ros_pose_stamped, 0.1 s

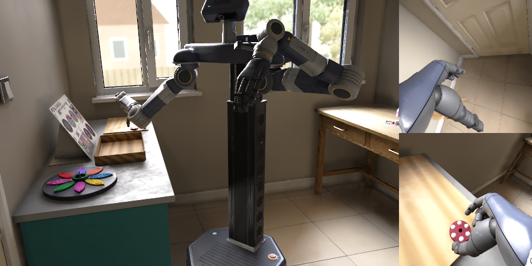R -29 -741 44, -8 -41 -91, -98 20 0, 41, tips 15 8 124, 15 85 125, 6 43 74, -10 40 66, -21 39 59. L 395 297 344, 0 0 -100, -100 0 0, 96, tips 15 12 123, 21 -106 124, 4 -106 125, -13 -107 122, -28 -104 102. Base. Camera 1259 787 547, -75 -59 -28, -61 79 -4
right_pose: {position: {x: -0.0292, y: -0.7413, z: 0.0436}, orientation: {x: 0.617, y: -0.757, z: 0.136, w: 0.166}}
right_gripper: {position: 0.0410}
right_thumb: {thumb_x: 0.0152, thumb_y: 0.0082, thumb_z: 0.1244}
right_index: {index_x: 0.0152, index_y: 0.0851, index_z: 0.1253}
right_middle: {middle_x: 0.0065, middle_y: 0.0433, middle_z: 0.0739}
right_ring: {ring_x: -0.0101, ring_y: 0.0401, ring_z: 0.0663}
right_little: {little_x: -0.0209, little_y: 0.0386, little_z: 0.0594}
left_pose: {position: {x: 0.3947, y: 0.2970, z: 0.3436}, orientation: {x: 0.707, y: -0.707, z: 0.000, w: 0.000}}
left_gripper: {position: 0.0960}
left_thumb: {thumb_x: 0.0151, thumb_y: 0.0120, thumb_z: 0.1231}
left_index: {index_x: 0.0211, index_y: -0.1057, index_z: 0.1242}
left_middle: {middle_x: 0.0040, middle_y: -0.1062, middle_z: 0.1253}
left_ring: {ring_x: -0.0125, ring_y: -0.1069, ring_z: 0.1215}
left_little: {little_x: -0.0281, little_y: -0.1044, little_z: 0.1022}
base: {forward: 0.0000, left: 0.0000, turn_left: 0.000}

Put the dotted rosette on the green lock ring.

right_pose: {position: {x: -0.0278, y: -0.7425, z: 0.0302}, orientation: {x: 0.617, y: -0.757, z: 0.136, w: 0.166}}
right_gripper: {position: 0.0412}
right_thumb: {thumb_x: 0.0152, thumb_y: 0.0080, thumb_z: 0.1244}
right_index: {index_x: 0.0153, index_y: 0.0853, index_z: 0.1253}
right_middle: {middle_x: 0.0065, middle_y: 0.0435, middle_z: 0.0736}
right_ring: {ring_x: -0.0102, ring_y: 0.0401, ring_z: 0.0665}
right_little: {little_x: -0.0206, little_y: 0.0386, little_z: 0.0594}
left_pose: {position: {x: 0.3946, y: 0.2968, z: 0.3437}, orientation: {x: 0.707, y: -0.707, z: 0.000, w: 0.001}}
